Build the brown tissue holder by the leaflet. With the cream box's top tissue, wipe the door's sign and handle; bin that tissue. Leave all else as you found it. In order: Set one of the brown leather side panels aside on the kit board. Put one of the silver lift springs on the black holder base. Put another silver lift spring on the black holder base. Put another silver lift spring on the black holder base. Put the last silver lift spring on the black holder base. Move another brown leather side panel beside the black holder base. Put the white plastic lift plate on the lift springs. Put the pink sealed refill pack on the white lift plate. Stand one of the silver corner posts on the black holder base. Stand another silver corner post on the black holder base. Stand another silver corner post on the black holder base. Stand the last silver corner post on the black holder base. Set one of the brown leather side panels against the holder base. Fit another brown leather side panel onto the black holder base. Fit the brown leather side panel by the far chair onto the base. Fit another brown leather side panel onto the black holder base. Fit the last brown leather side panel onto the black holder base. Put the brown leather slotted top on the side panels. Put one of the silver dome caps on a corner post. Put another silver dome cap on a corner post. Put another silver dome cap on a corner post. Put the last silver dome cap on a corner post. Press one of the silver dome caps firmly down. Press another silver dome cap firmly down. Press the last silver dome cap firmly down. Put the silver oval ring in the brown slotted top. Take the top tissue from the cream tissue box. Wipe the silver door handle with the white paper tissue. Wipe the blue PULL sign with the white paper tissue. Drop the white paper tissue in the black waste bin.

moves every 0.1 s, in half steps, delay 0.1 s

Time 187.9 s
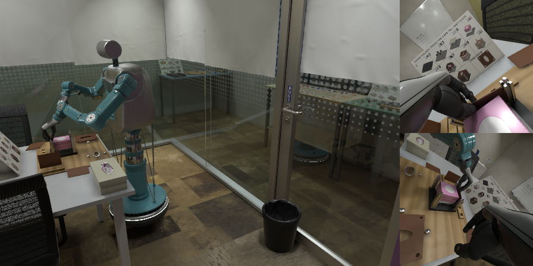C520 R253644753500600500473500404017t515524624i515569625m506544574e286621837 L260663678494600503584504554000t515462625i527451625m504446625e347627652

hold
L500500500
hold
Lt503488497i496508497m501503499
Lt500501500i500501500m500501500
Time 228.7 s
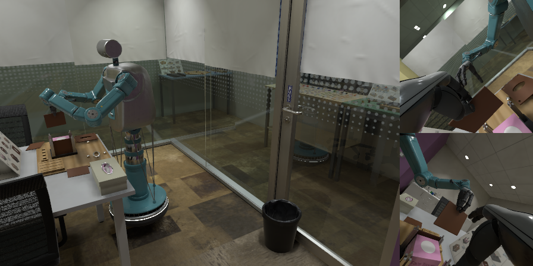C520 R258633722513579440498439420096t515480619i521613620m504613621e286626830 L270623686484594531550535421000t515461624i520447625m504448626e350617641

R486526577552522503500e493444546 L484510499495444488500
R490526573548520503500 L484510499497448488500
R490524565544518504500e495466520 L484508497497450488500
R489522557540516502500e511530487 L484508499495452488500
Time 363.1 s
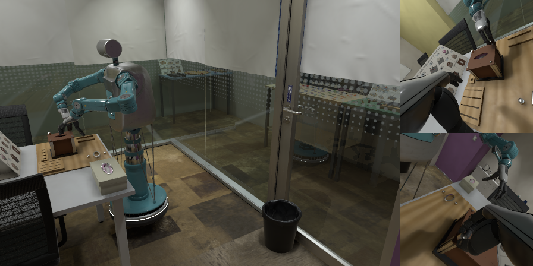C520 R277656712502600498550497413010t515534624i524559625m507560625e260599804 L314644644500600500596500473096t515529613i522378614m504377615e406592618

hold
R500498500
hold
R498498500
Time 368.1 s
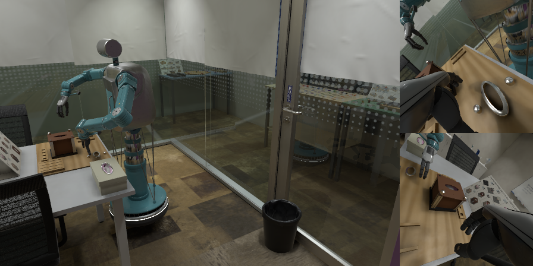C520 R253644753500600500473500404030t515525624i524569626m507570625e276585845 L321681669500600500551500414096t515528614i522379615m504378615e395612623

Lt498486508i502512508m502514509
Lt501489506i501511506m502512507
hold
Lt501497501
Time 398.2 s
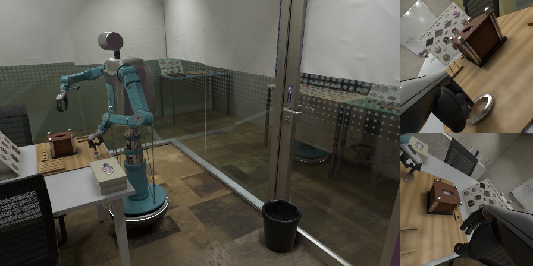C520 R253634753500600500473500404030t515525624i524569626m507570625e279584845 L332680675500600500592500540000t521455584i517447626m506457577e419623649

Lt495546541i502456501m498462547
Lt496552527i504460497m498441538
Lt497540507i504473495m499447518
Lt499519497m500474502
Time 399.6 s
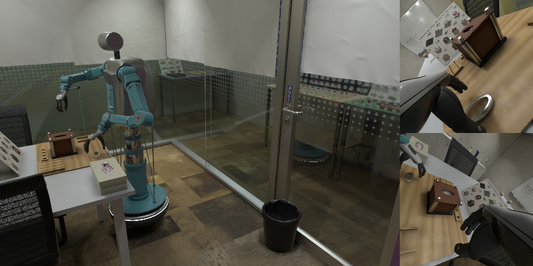C520 R253634753500600500473500404030t515525624i524569626m507570625e279584845 L332680675500600500592500540083t515501624i521404626m504402625e419623649

Lt500494500i500505500m500511500
Li500507500m500505500
Lt500498500i500502500m501500500
Lt500495500i500505500m500501500
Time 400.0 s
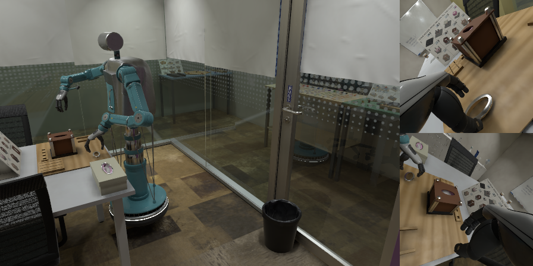C520 R253634753500600500473500404030t515525624i524569626m507570625e279584845 L332680675500600500592500540062t515491624i521413625m504415625e419623649

Lt500499500i500501500m500501500
Lt500495500i500504500m500502500
Lt500501500i500500501m500502500
hold
Li500499500
L500502500
L498516500
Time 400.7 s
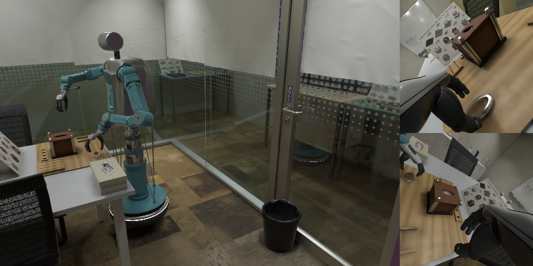C520 R253634753500600500473500404030t515525624i524569626m507570625e279584845 L332681675500600500592500540057t515489624i521417626m504416625e419623649

L498532502502498500500
L498536502
L500530502
L500518500
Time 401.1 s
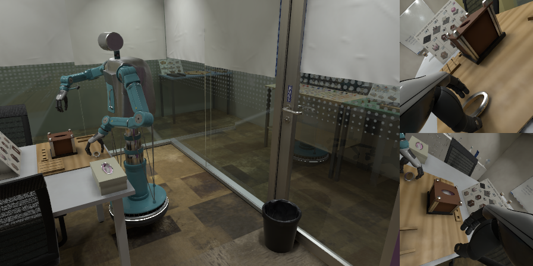C520 R253634753500600500473500404030t515525624i524569626m507570625e279584845 L332687676500600501591500541058t515489624i521417625m504416625e419625652

hold
hold
Lt500498500i500502500m500502500
Lt500494500i500505500m500505500
hold
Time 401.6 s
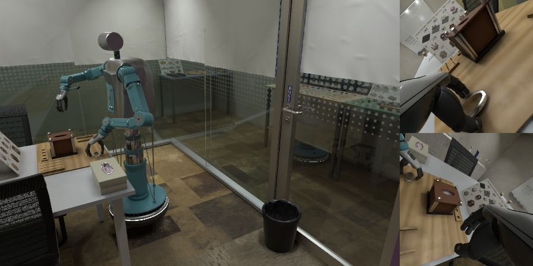C520 R253634753500600500473500404030t515525624i524569626m507570625e279584845 L332688676500600501591500541056t515489624i521418625m504417625e419625652

Lt500495500i500505500m500505500
Lt500496500i500505500m500505500
Lt500497500i500505500m500505500
Lt500497500i500505500m500505500
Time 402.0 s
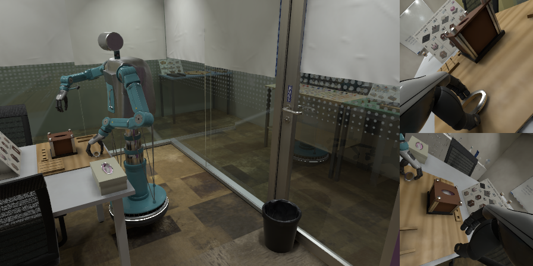C520 R253634753500600500473500404030t515525624i524569626m507570625e279584845 L332688676500600501591500541043t516483624i521424625m504424625e419625652

Lt500501500i500501500m500501500
Lt500495500i500502500
Lt500490499i500505499m500502499
Lt501486498i500508499m500504499
hold
Lt501486498i500510498m500506499
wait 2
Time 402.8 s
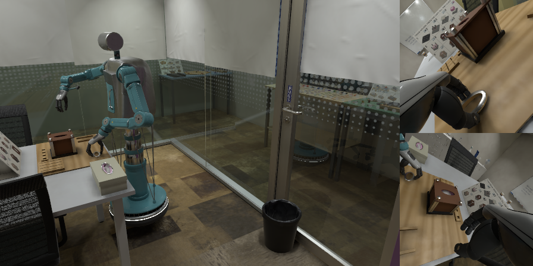C520 R253634753500600500473500404030t515525624i524569626m507570625e279584845 L332688676500600501591500541040t515481624i521426625m504426625e419625652

L494478498500504500500
L486454493500512500500
L465444478500528500500
L444446465500544498500
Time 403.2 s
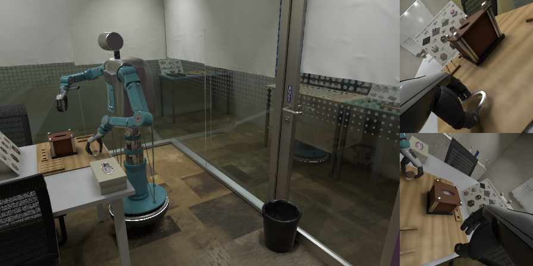C520 R253634753500600500473500404030t515525624i524569626m507570625e279584845 L330682675500600501594500535040t515482625i521427625m504426625e416622646

L432446458500554500500
L430444458500556500500
L428442466500556500500
L427440476502556500500
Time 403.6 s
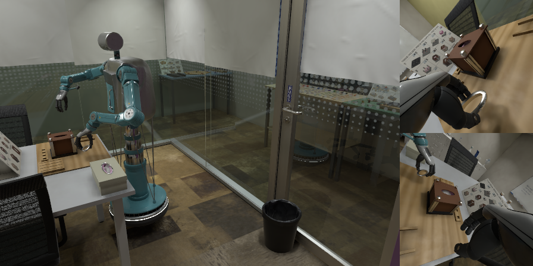C520 R253634753500600500473500404030t515525624i524569626m507570625e279584845 L316670666501600500600499497040t515482625i521427625m504426625e403612632

L425438492502558500500
L424436506502558500500
L423434520502556500500
L424436530502554500500
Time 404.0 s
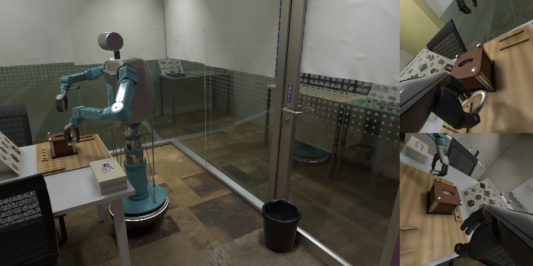C520 R253634753500600500473500404030t515525624i524569626m507570625e279584845 L300657665501600500590499456040t515482625i521427625m504426625e385605628

L424446542500552500500
L427458550500548500500
L433474560500540500500
L440490565500534502500
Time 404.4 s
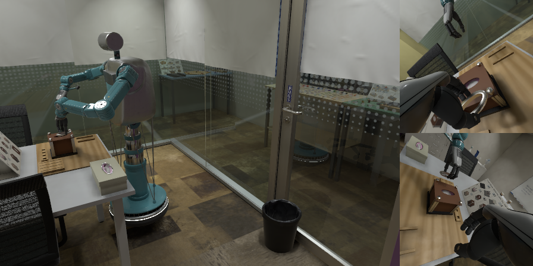C520 R253634753500600500473500404030t515525624i524569626m507570625e279584845 L284647674501600500568499427040t515482625i521427625m504426625e363603633

L446504569500528502500
L451514565500522500500
L467528548500516500500
L481538527500510502500
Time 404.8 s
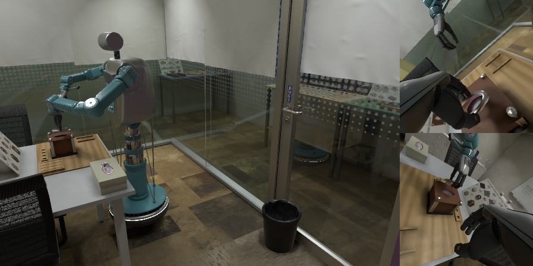C520 R253634753500600500473500404030t515525624i524569626m507570625e279584845 L273648688501600500553499415040t515482625i521427625m504426625e348604644

L493528510
hold
hold
R500500500
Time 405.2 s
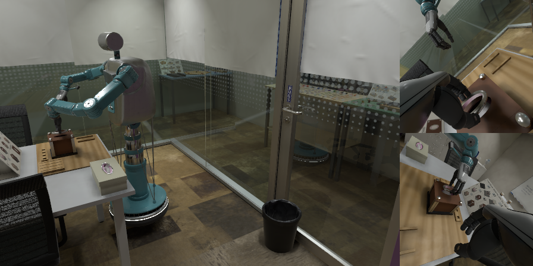C520 R253634753500600500473500404030t515525624i524569626m507570625e279584845 L271653690500600500550500414040t515482625i521427625m504426625e348605646

L500502500
L502514500
L502524500498498500500
L502526500e504504500
L502522500498498502500
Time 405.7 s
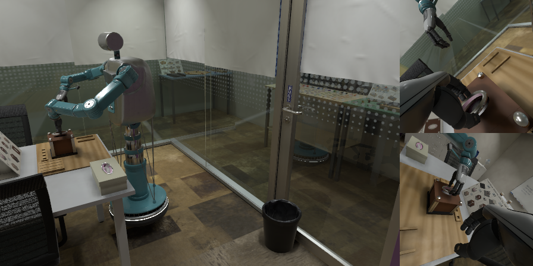C520 R253634753500600500473500404030t515525624i524569626m507570625e279584845 L271656690500600499551499414040t515482625i521427625m504426625e348606646

L502512500
hold
L500500500
hold
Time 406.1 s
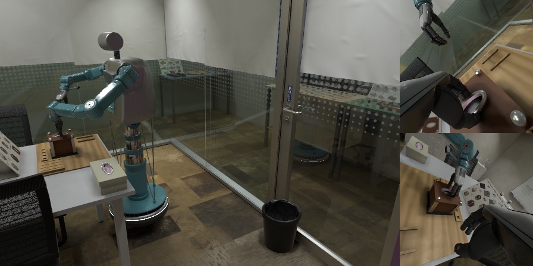C520 R253634753500600500473500404030t515525624i524569626m507570625e279584845 L272658690500600499552499414040t515482625i521427625m504426625e349607646

Lt501489498i499506499m500503499
Lt500496500i500502500m500501500
Lt500501500i500499500m500499500
Lt500501500i500499500m500499500
Lt500502500i500498500m500498500
Lt500502500i500498500m500497500
Lt500505500i500494500m500494500
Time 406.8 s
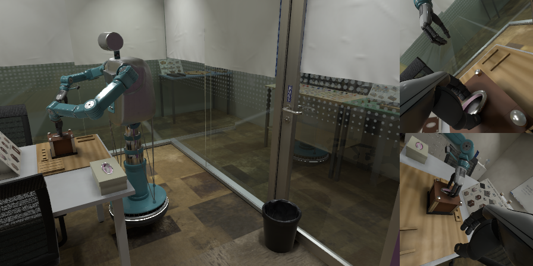C520 R253634753500600500473500404030t515525624i524569626m507570625e279584845 L272658690500600499552499414045t515484625i521425625m504424626e349607646

Lt500505500i500494500m500494500
Li500495500
Lt500501500
hold
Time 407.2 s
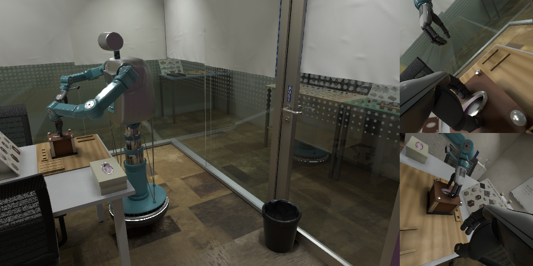C520 R253634753500600500473500404030t515525624i524569626m507570625e279584845 L272658690500600499552499414056t515489625i521418625m504418626e349607646

hold
L500472500t500497500i500503500m500503500
L506448494500498500500t500491500i500508500m500509500
L530458470500484500500t500488500i500512500m500512500
L561484445500470498500t500498500i500501500m500501500
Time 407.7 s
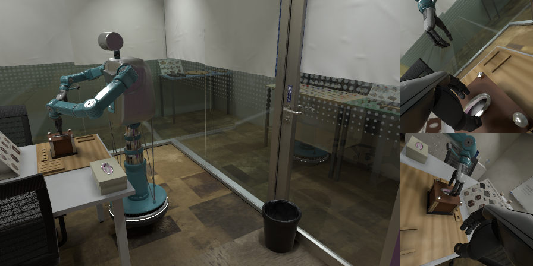C520 R253634753500600500473500404030t515525624i524569626m507570625e279584845 L272653690499600499552499415050t515486625i521421626m504421626e349605644

L578502428500462500500t500494499i500504499m500502499
L580506425500462500500t500497500i500504500m500504500
L578508428502462500500t500496500i500505500
L578508428502460500500t500498500i500501500m500501500
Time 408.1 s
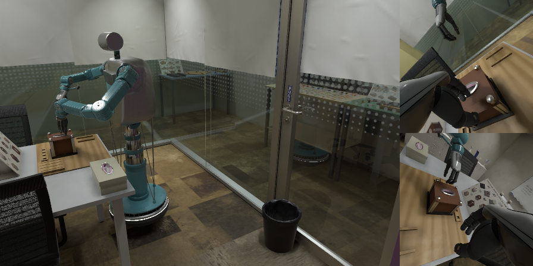C520 R253634753500600500473500404030t515525624i524569626m507570625e279584845 L287651676500600498571499430035t515478624i521428625m504427625e368605632

L580508425500460498500t500492498i500505499m500502499
L580508425500462498500t500499500i500501500m500501500
L578510428500462500500m500501500
L578510428500460500500
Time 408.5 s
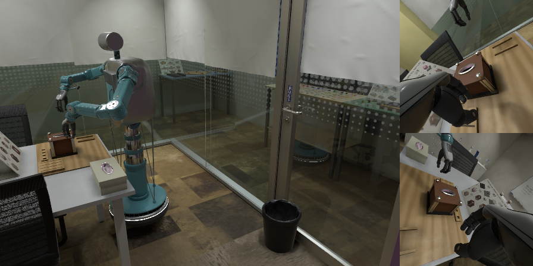C520 R253634753500600500473500404030t515525624i524569626m507570625e279584845 L304653661500600499589499454026t515473624i521433625m504431625e392601625

L578508426500460500500i500499500
L580508425500462500500
L580508425500462500500
L578508426500460498500
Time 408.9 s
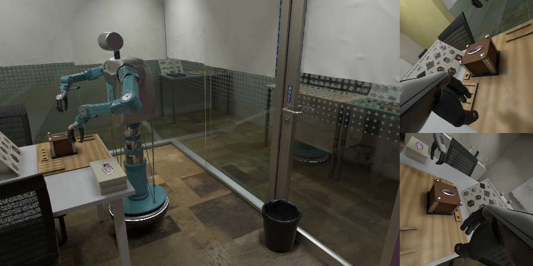C520 R253634753500600500473500404030t515525624i524569626m507570625e279584845 L320655645500600499598500481029t515475624i521431625m504431625e412590622

L578508428500460498500
L580508427500460500500
L580508425500460500500
L580508425500460500500
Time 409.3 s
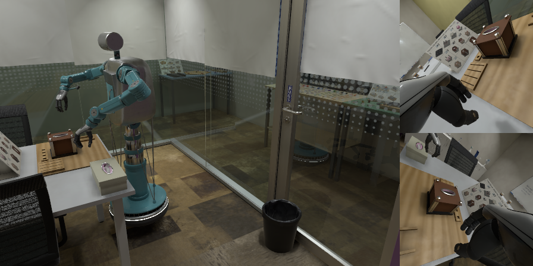C520 R253634753500600500473500404030t515525624i524569626m507570625e279584845 L340657628500600499599500514029t515475625i521431625m504431625e425568623

L578508426500460500500
L578508428502460500500
L580508425500460500500
L580508425500460500500
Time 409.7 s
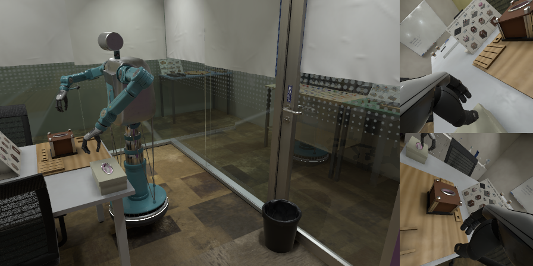C520 R253634753500600500473500404030t515525624i524569626m507570625e279584845 L356658612500600500591500542029t515475625i521431625m504431625e429557626

L576506428500460500500
L572508432500462500500
L559512447500470500500
L544514462500478498500
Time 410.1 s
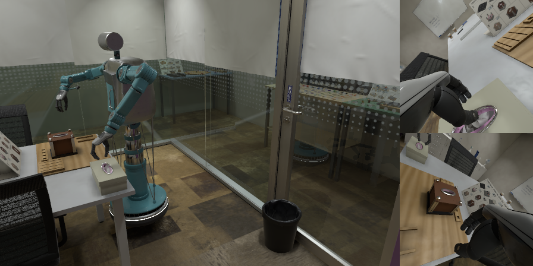C520 R253634753500600500473500404030t515525624i524569626m507570625e279584845 L372660597500600500576500565029t515475625i521431625m504431625e433555628

L523510479
hold
hold
L500500500
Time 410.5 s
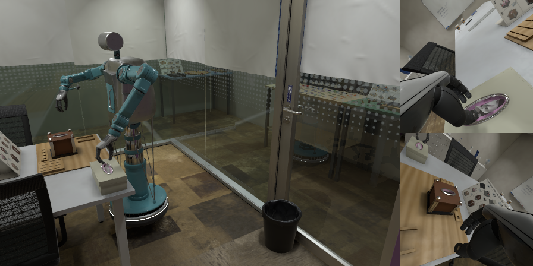C520 R253634753500600500473500404030t515525624i524569626m507570625e279584845 L377662593501600500571499570029t515475625i521431625m504431625e433556628

L500504500t500497500i500502500m500503500
L500520498t500494500i500504500m500505500
L500534498498500502500i500504500m500505500
L498538498t500495500i500504500m500505500
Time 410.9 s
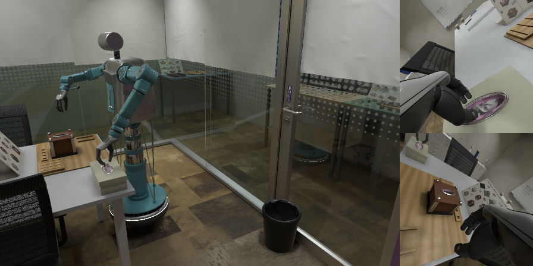C520 R253634753500600500473500404030t515525624i524569626m507570625e279584845 L377664593501600500571499570023t515472625i521433625m504434625e433557628

L500536500t500496500i500504500m500505500
L500532500i500504500
L500526500t500497499i500502500m500501500
L500516500t500493498i500504499m500502499
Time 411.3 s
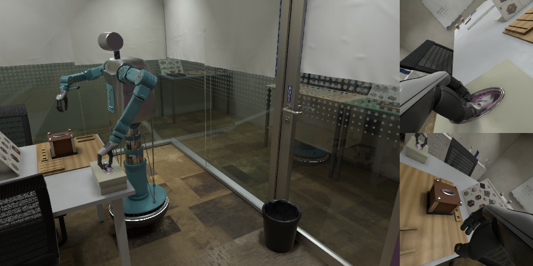C520 R253634753500600500473500404030t515525624i524569626m507570625e279584845 L377672593500600499571501570012t515467624i521440625m504440625e431564626

Lt499500500i500500501m500501500
Lt500502500i500499500m500499500
Lt500499500i500501500m500500501
Lt501493498i500504499m500502500
Lt501488497i500507498m500503499
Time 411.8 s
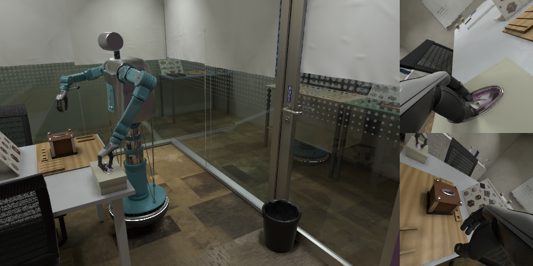C520 R253634753500600500473500404030t515525624i524569626m507570625e279584845 L377673593500600499571501570009t515466624i521441625m504441624e431565626

Lt501490497m500503499
Li499504499m500503499
Li499504499
Lt500495499m500502500
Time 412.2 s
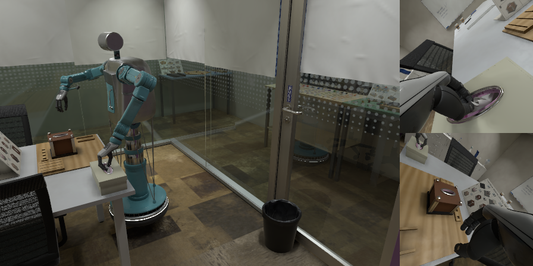C520 R253634753500600500473500404030t515525624i524569626m507570625e279584845 L376673593500600499571501570000t516458622i521445624m504445624e431565626

Lt501494498
Li500505498
Lt500496499i500504499
Lt500500501i500501500m500499501
hold
Li500502500m500500501
L500492500t500499499m500501500
L500484500t500498499i500503499
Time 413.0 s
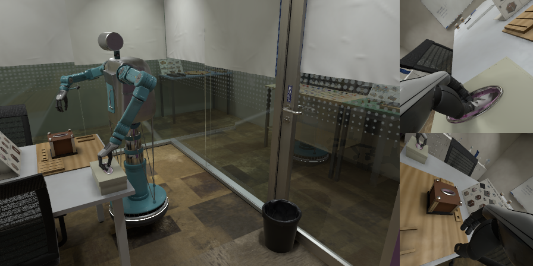C520 R253634753500600500473500404030t515525624i524569626m507570625e279584845 L377673593500600499571500570000t516458623i521445625m504446625e431565626

L500478500
L500476500m500501500
L500476500
L500476500
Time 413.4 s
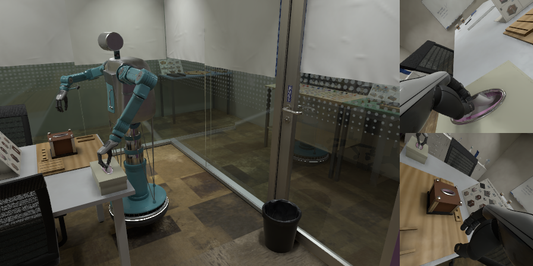C520 R253634753500600500473500404030t515525624i524569626m507570625e279584845 L376669593500600499571501570000t516458623i521446625m504447624e432562627

L500478500
L500478500
L500484500
L500492500
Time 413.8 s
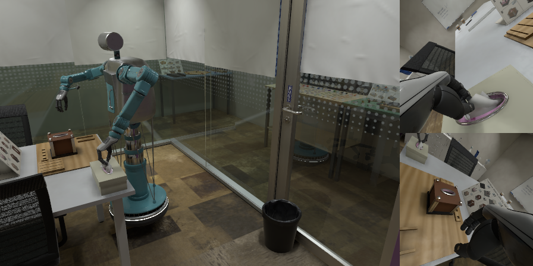C520 R253634753500600500473500404030t515525624i524569626m507570625e279584845 L376663593500600499571501570000t516458623i521446625m504447625e433557628

hold
hold
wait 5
R500490500e504500500 L500490500e506496504
R500474500e508492500 L500474500e508482504
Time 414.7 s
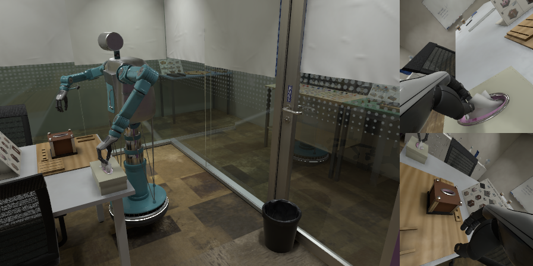C520 R253634753500600500473500404030t515525624i524569626m507570625e279584845 L377663593500600499571500570000t516458623i521446625m504447625e434557628

R500458500e510480497 L500458500e508464504
R502450500e508472498 L502450500e506454502
R500446500e508470498 L500446500e506452504
R500450500e508470498 L500450500e504454502
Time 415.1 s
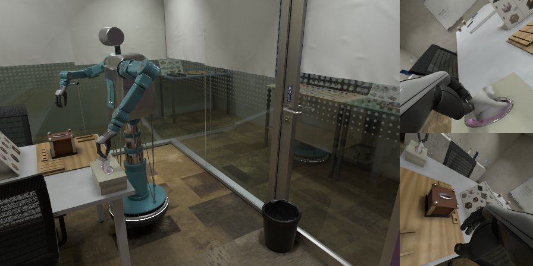C520 R253623753500600500473500404030t515525624i524569626m507570625e281579844 L377652593500600499571500570000t516458623i521446625m504447625e436548629

R500462500e508472496 L500460500e500460500
R500478500e508482496 L500478500e498476498
Re504496498
hold
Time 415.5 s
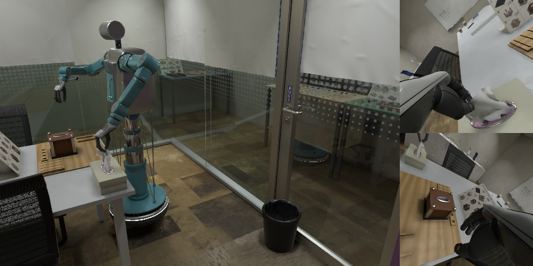C520 R253617753500600500473500404030t515525624i524569626m507570625e282575844 L377646593500600499571500570000t516458623i521446625m504447625e436543629

hold
hold
R500500500
hold
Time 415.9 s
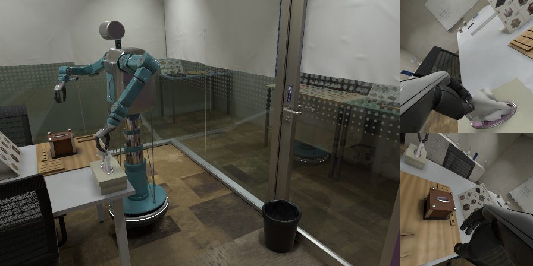C520 R253617753500600500473500404030t515525624i524569626m507570625e282575844 L376646593500600499571500570000t516458623i521446625m504447625e436543629

hold
R500496492494510504500 L500478500
R501490484486520509500 L500456500
R503486478481526511500 L498444504
